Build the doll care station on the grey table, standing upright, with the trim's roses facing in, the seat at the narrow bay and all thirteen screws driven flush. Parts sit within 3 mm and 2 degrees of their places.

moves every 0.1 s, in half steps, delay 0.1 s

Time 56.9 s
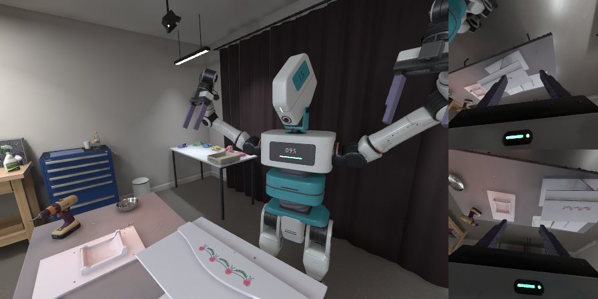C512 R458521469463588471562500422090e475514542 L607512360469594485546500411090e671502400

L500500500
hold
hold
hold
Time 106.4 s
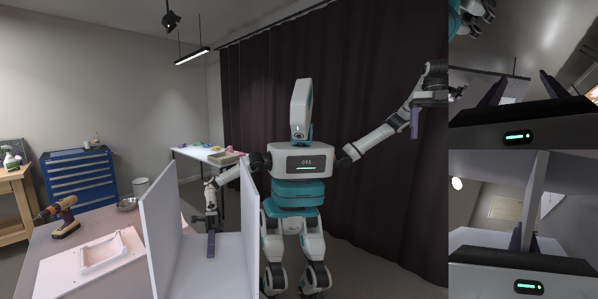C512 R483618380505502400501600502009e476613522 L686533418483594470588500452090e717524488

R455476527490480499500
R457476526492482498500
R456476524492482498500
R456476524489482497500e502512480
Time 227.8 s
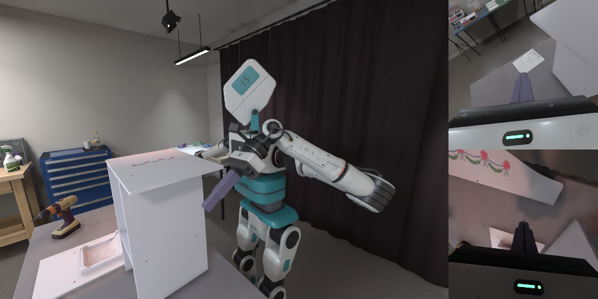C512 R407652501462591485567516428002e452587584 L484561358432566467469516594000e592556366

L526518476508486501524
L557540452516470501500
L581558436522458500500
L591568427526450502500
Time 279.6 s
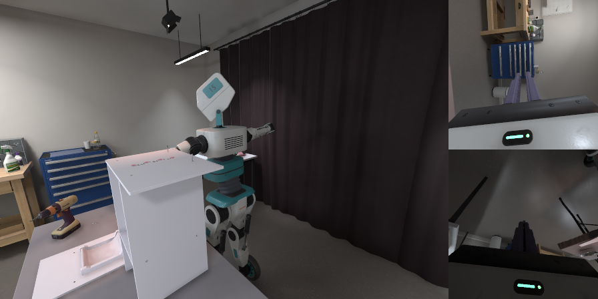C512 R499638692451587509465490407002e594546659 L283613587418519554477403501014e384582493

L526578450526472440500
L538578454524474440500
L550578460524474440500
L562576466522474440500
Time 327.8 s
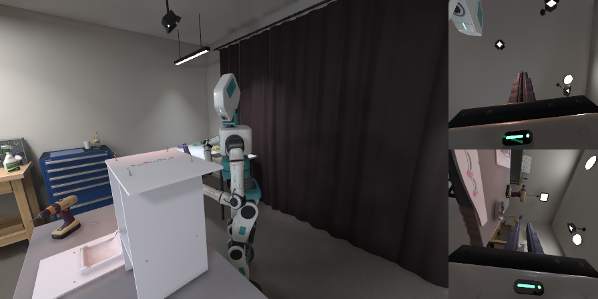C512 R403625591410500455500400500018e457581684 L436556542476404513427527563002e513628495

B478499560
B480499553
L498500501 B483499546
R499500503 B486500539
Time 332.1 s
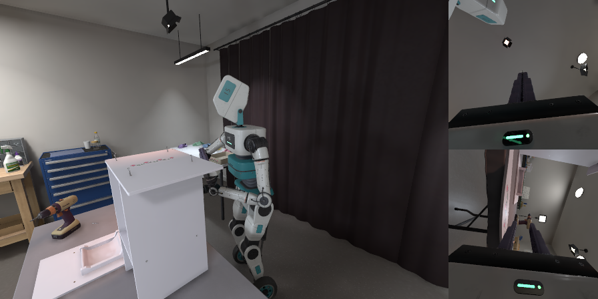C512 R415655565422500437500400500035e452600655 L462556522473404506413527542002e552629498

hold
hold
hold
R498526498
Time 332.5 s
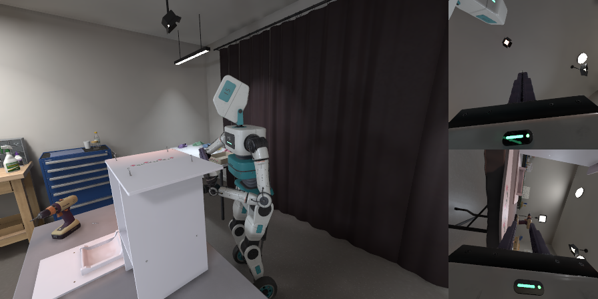C512 R415655565422500437500400500035e452599655 L462556522473404506413527542002e552629498

R496552498
R496562496
R494562496500498498500e527536477
R492556492e527534477
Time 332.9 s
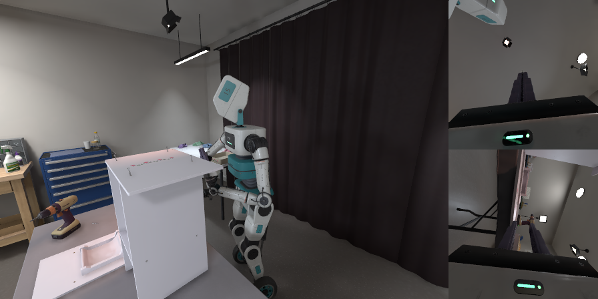C512 R413667564423499436500400500035e456607650 L462556522473404506413527542002e552629498

R486546489
R479526483
R475510481
R473502479
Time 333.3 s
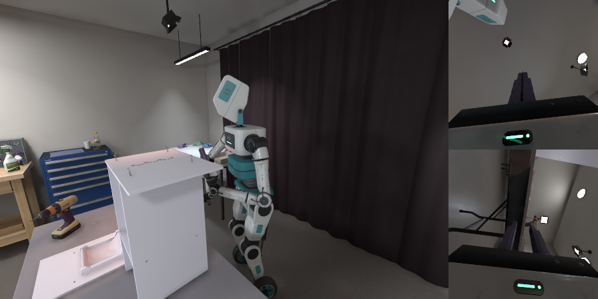C512 R410674561423500436500400500035e459610645 L462556522473404506413527542002e552629498

R475502479
R475502479
R475500481
R484500489
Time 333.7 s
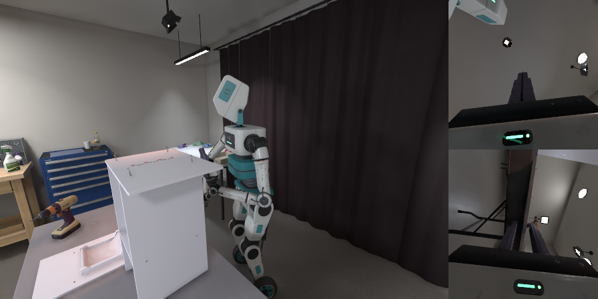C512 R404674556423500436500400500035e458611640 L462556522473404506413527542002e552629498

hold
R500500500
R500500500500500500465
hold
hold
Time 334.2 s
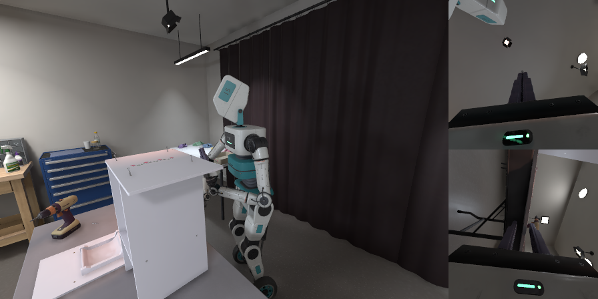C512 R403674555423500436500400500032e458611639 L462556522473404506413527542002e552629498

hold
hold
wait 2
R502506502502500498500
hold
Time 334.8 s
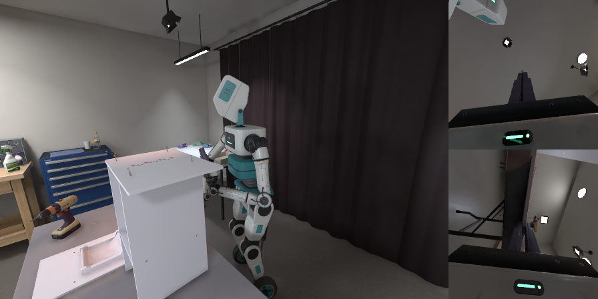C512 R403673555423499436500400501009e458611639 L462556522473404506413526542002e552628498

hold
hold
R502480500 L496484496500500498500
R502452500 L490468492498498496500
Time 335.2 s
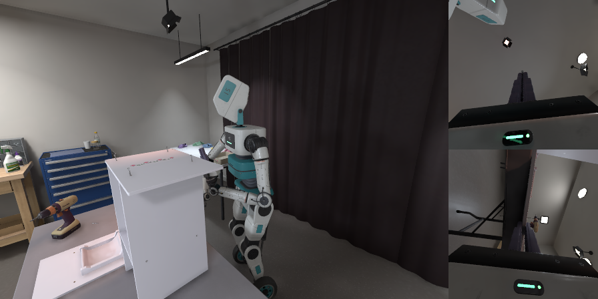C512 R403673555423500436500400500009e458610639 L462556522473404506413527542002e552629498

R498428500 L487454487496498492500
R502424504e470456539 L481450481494498490500
R509410520498498496500e469442559 L473460473493496486500
R520404539499496488500e476428587 L465476468493496482500
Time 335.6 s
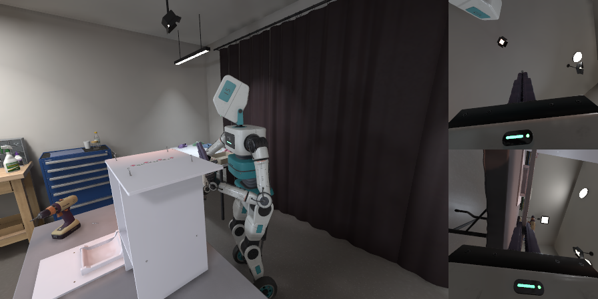C512 R404658556423502436498400499009e452603648 L458546518467406508414533539002e551628495

R533428560499496482500e493430596 L467490468493496482500
R541460572499494478500e510438593 L469498471495496484500
R535478564499496482500 L475498475497496488500
R526484545499498486500 L483494481496496492500
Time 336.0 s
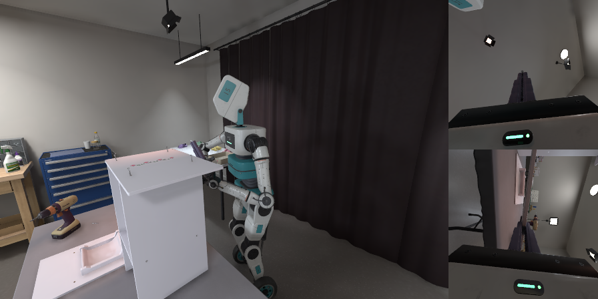C512 R412645571427516434481402498009e451584672 L450544511454412512419547534002e551625488

R513490523 L490496490
L498500496500500498500
R500500500 L500500500
hold
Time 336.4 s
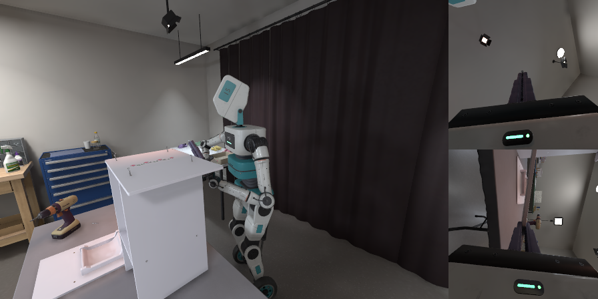C512 R413644574428518433477403498009e452582675 L449543510452413513420549533002e552625487

hold
B500500506
R500500500500498500500 B498500517
B497500530
R502496498 B496500542
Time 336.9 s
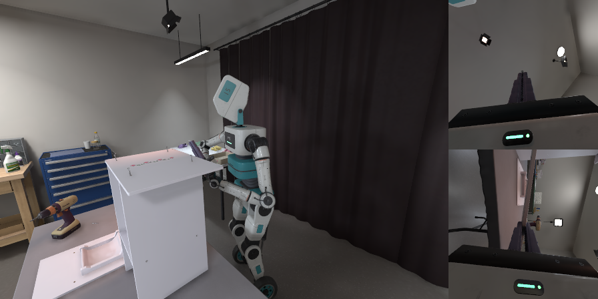C512 R414644570431519431477403496009e448582671 L452543507452413511418549531002e557625488

L502500498 B495500552
R500498498498500502500 L502500498500498500500 B493500561
L502500498 B493499568
B493499572
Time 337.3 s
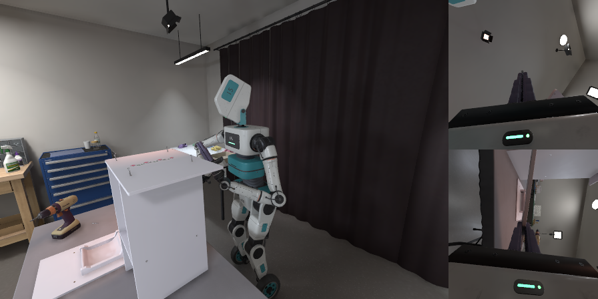C512 R419644553441519421478403494009e439582659 L465543496451413504415549518002e570625491

R501500498 B493499574
B492500575
L502500501 B492500574
B493500571
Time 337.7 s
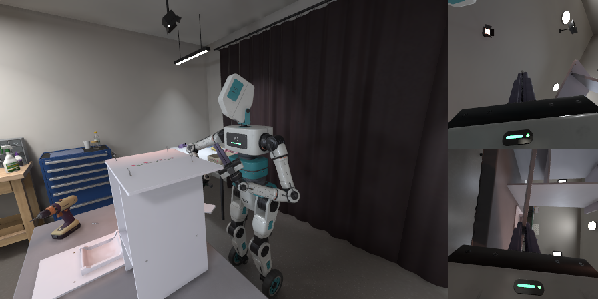C512 R433644524463518409480403488009e424582629 L492543481451413491413549496002e597625505

R499498502 B494499565
B494499556
B495500547
B496500537
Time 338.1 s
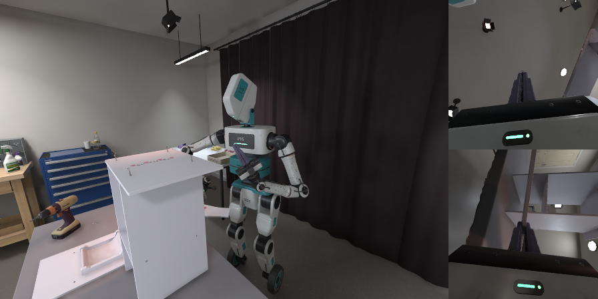C512 R447644506481518404483403485009e420582609 L514543475454413482415549480002e612625517

R499498502 B498500525
L497500500 B499500512
R497498503 L496500502
hold
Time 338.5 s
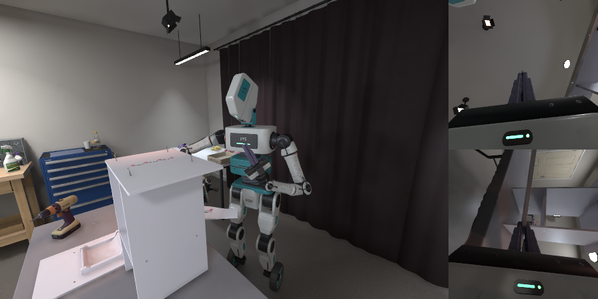C512 R453644501487518403484403484009e419582604 L521543473455413479417549474002e615625521

hold
hold
hold
E499490
E497465
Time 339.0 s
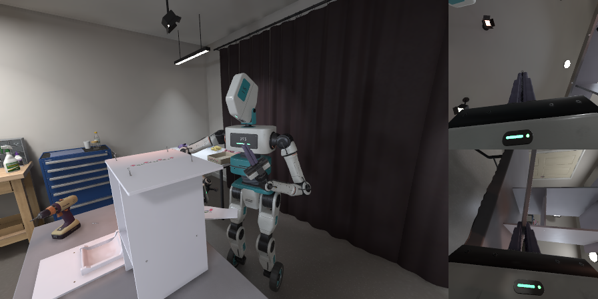C512 R453644501487518403484403484009e419582604 L521543474455413479417549474002e614625521

E495435
E493413
E493412
E495434
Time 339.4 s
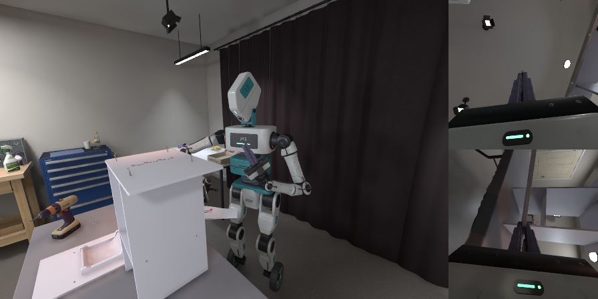C512 R453644501487518403484403484009e419582604 L521543474455413479417549474002e615625521

hold
hold
hold
hold
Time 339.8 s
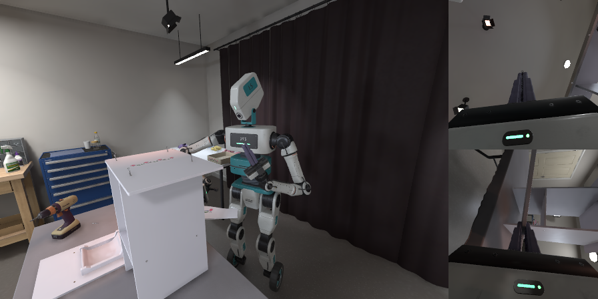C512 R453644501487518403484403484009e419582604 L521543474455413479417549474002e615625521

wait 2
R499492502498500499500
R485464506496496492500
R468430507494492482500
R453400510493490474500
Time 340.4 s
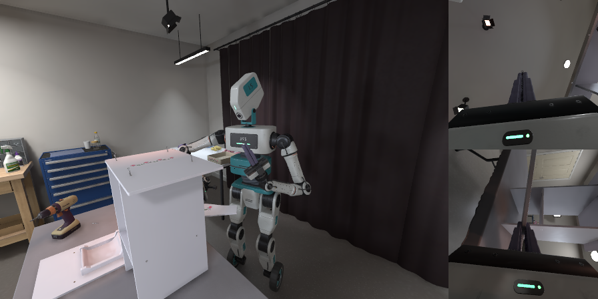C512 R451639502490518402479403484009e418580607 L521543474455413479417549474002e615625521

R447386513493488468500
R450388513493488468500
R454398511494488469500
R461412506496488471500
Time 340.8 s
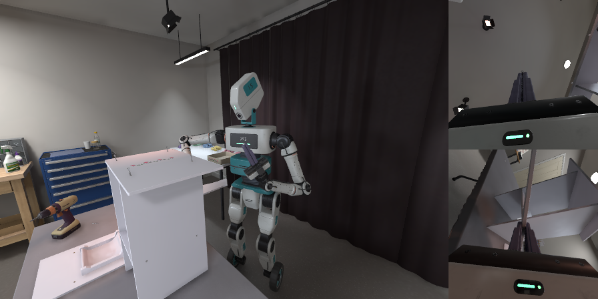C512 R440615504504516401459410484009e417564627 L521543474455413479417549474002e615625521

R468434504498490475500
R475446505498492475500
R478448505498490475500
R476450504499490476500
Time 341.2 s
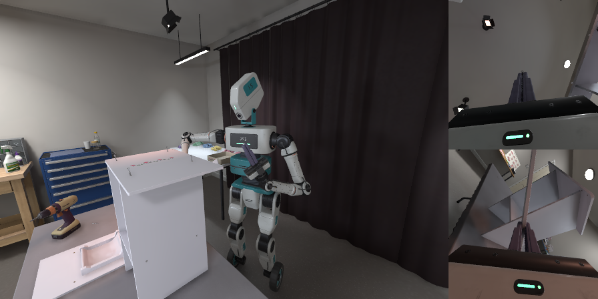C512 R433601505516513402443420480009e419558638 L521543474455413479417549474002e615625521

R482454500502488470500e498480499 Le500500500
R486460498504484461500
R490466497505480457500
R501488493511478449500
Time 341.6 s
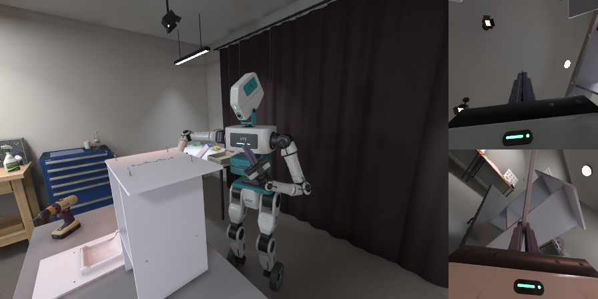C512 R429592505533510406426440468009e419553636 L521543474455413479417549474002e615625521

R513508487515478442500
R524530484519478440500
R533548483522478443500
R537558481524480447500
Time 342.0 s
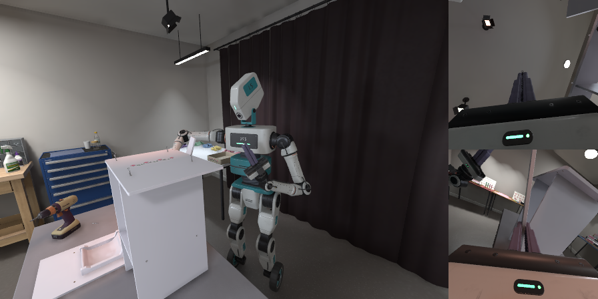C512 R434598502552504415416482448009e414552620 L521543474455413479417549474002e615625521

R537560481524482452500
R533552486521486463500
R525540489516492474500
R512520495509496486500
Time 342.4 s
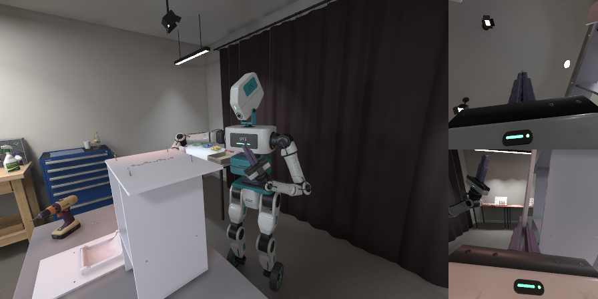C512 R441610499562500421422516439009e413557605 L521543474455413479417549474002e615625521

R506504499
hold
R500498500498500499500
hold
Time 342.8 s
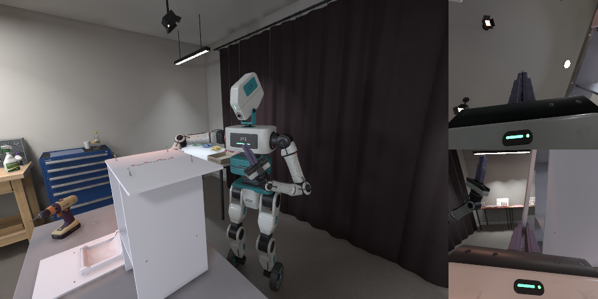C512 R442610499562500422423518439009e414558604 L521543474455413479417549474002e615625521

hold
hold
R492502494
R485506487
R484508484
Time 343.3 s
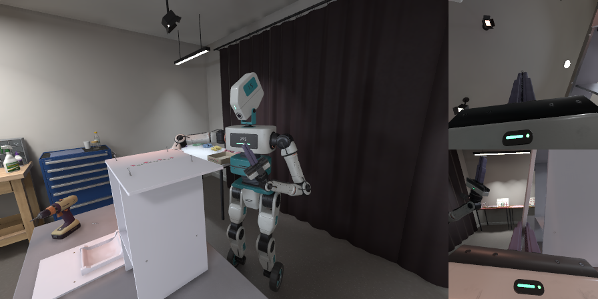C512 R441611498562500422423518439009e414558603 L521543474455413479417549474002e615625521

R485506487497500500500
R486500488
R486498488
R486498488497502500500
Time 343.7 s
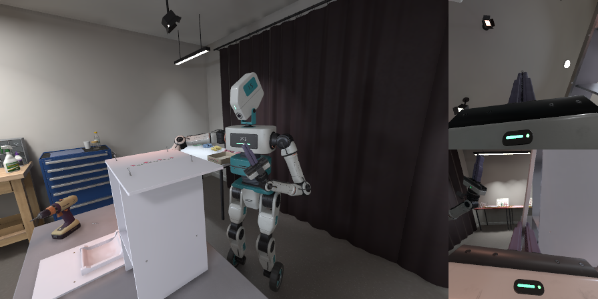C512 R437612495563500422423517438009e414560598 L521543474455413479417549474002e615625521

R486498488
R486498488497500503500
R486498488495500506500
R488498490493500505500
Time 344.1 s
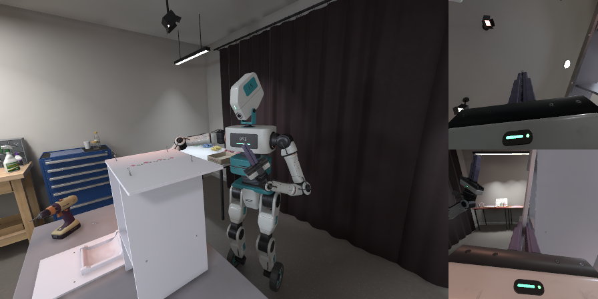C512 R434612492562500422423515438009e415561595 L521543474455413479417549474002e615625521

R488500490493500505500
R486500488495500506500
R486500488495500506500
R488500490495502506500
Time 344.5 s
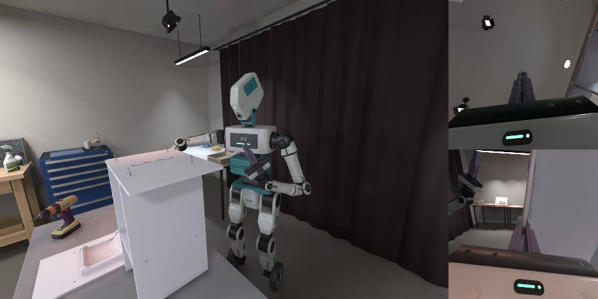C512 R432612490563499422423510437009e415563593 L521543474455413479417549474002e615625521

R488502490495502506500
R488502493495502506500
R491502492496502505500
R486502491496502505500
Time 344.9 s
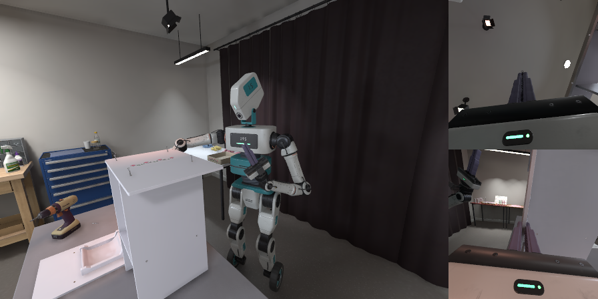C512 R429612488563499422423505437009e416564590 L521543474455413479417549474002e615625521

R485502490495502506500
R483502489495504506500
R486502491495506506500
hold
